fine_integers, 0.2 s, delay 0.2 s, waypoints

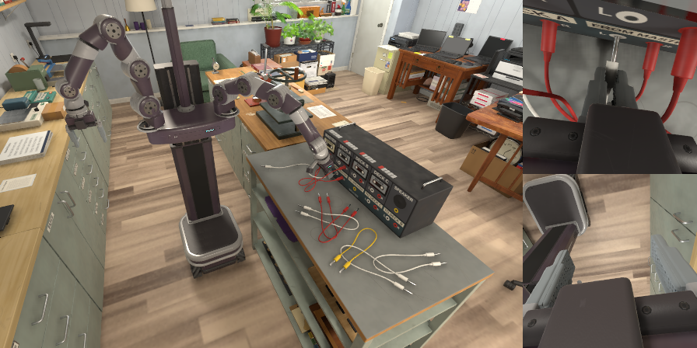R 150 -434 300, 0 0 -100, 0 -100 0, 94. L 483 571 50, -2 43 -90, 100 4 0, 13. Base. Camera 1335 -154 889, -73 31 -62, 39 92 0
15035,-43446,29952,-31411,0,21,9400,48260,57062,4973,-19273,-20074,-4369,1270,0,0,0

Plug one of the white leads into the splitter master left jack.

15026,-43495,29933,-31407,1,5,9400,48309,57473,5097,-19299,-20066,-4293,0,4,-8,5
